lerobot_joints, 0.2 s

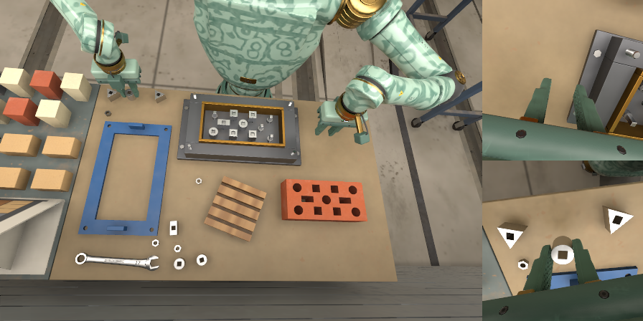R joints 96 91 -95 141 -130 102 5, 319 -368 59, 1 -1 -100, -23 97 -1, 27. L joints 69 62 -53 139 136 -134 -52, 357 242 109, 1 0 -100, 12 -99 0, 31. Torso joints 279. Base. Camera 697 -24 691, -33 5 -94, -15 98 10
{"right_j1.pos": 95.9, "right_j2.pos": 91.4, "right_j3.pos": -95.2, "right_j4.pos": 140.5, "right_j5.pos": -129.9, "right_j6.pos": 101.7, "right_j7.pos": 4.5, "right_grip.pos": 24, "left_j1.pos": 68.8, "left_j2.pos": 61.9, "left_j3.pos": -53.2, "left_j4.pos": 138.5, "left_j5.pos": 135.8, "left_j6.pos": -133.6, "left_j7.pos": -52.0, "left_grip.pos": 28, "t1.pos": 278.9, "forward.pos": 0.0, "left.pos": 0.0, "turn_left.pos": 0.0}

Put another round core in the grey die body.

{"right_j1.pos": 99.8, "right_j2.pos": 86.2, "right_j3.pos": -89.2, "right_j4.pos": 140.8, "right_j5.pos": -126.3, "right_j6.pos": 110.9, "right_j7.pos": 3.3, "right_grip.pos": 17, "left_j1.pos": 68.7, "left_j2.pos": 61.9, "left_j3.pos": -53.2, "left_j4.pos": 138.4, "left_j5.pos": 135.8, "left_j6.pos": -133.6, "left_j7.pos": -52.1, "left_grip.pos": 28, "t1.pos": 279.0, "forward.pos": 0.0, "left.pos": 0.0, "turn_left.pos": 0.0}
